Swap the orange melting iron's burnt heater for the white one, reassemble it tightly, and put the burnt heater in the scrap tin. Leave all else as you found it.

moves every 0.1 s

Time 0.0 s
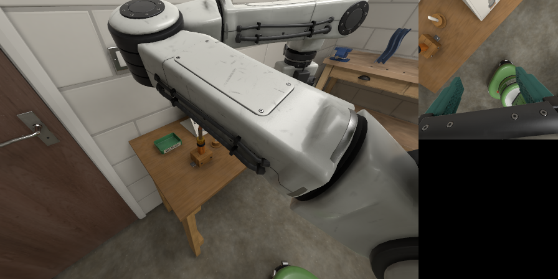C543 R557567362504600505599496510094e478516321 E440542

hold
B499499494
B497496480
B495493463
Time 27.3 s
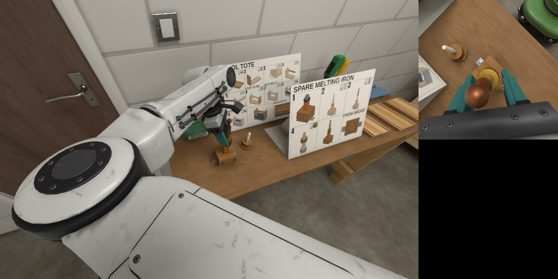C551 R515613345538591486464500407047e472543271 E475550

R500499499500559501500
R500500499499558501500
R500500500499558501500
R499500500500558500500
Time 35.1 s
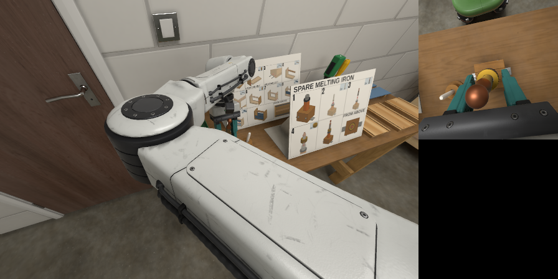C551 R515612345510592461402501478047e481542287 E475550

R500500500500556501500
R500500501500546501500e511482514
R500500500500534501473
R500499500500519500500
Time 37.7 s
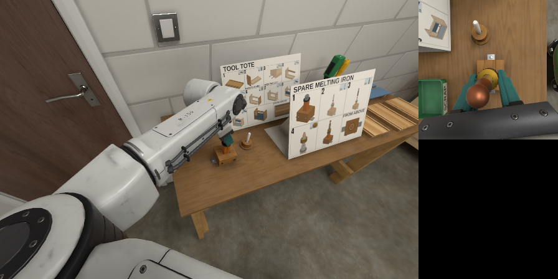C550 R515612345534592522554500416035e465546253 E475550

R500500501501457500500
R500500501501458500500
R500500501500457500500
R501500501500455500500
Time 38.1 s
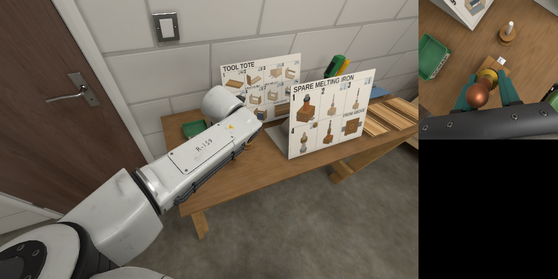C550 R515612345514592538594500466035e465551248 E475550

R501500501501453500500
R500500501501450500500
R500500501500446500500
R500500501500443500500
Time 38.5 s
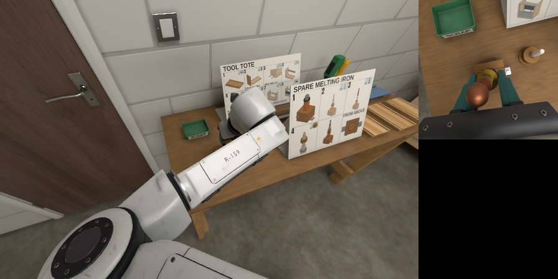C551 R515612345484591537592500539035e471563257 E475550

R500500501501442500500
R500500501501444500500
R500500501500448500500e527517534
R500500500500454500500e516493532
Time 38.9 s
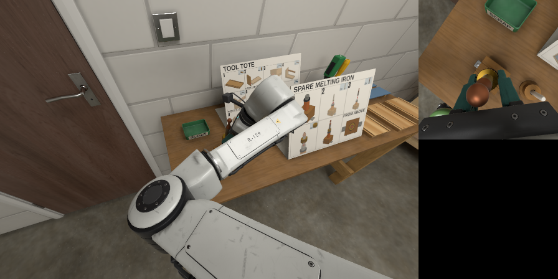C551 R515612345462591513533500594035e482573273 E475550

R500500500501462500500e505477526
R500500500500471500512e502476520
R500500500500484500500e500483511
hold
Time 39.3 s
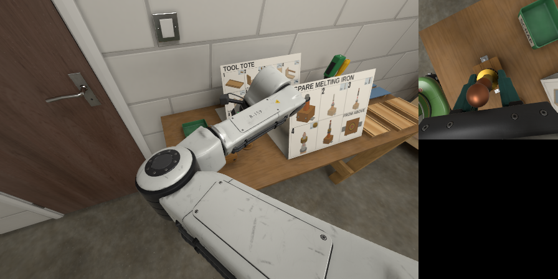C551 R515612345460591496490500600035e483564282 E475550

Re499494502
R500500500500500501500
hold
R500500500500500500500
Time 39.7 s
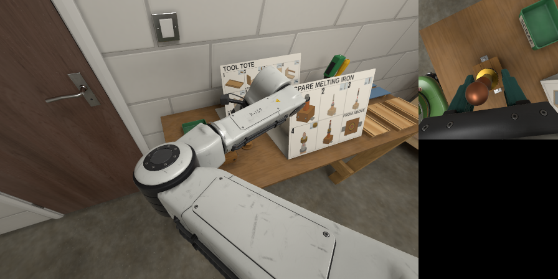C551 R515612345459591496490500599047e483562282 E475550

hold
hold
R500499500500513500500e491479498
R500499500500527500500e482458494
R499499499500539500500e479460485
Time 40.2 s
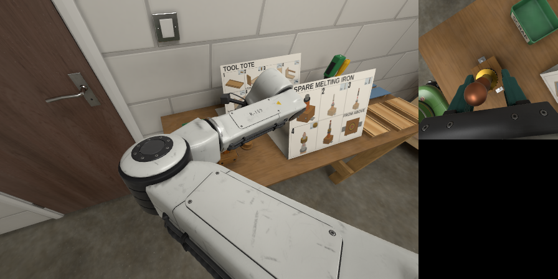C550 R515612345459591504509500600047e480553281 E475550

R499500499500548500500e478480472
R500499500500553499500
R500499500500556499500
R500499500500553500500e481488461
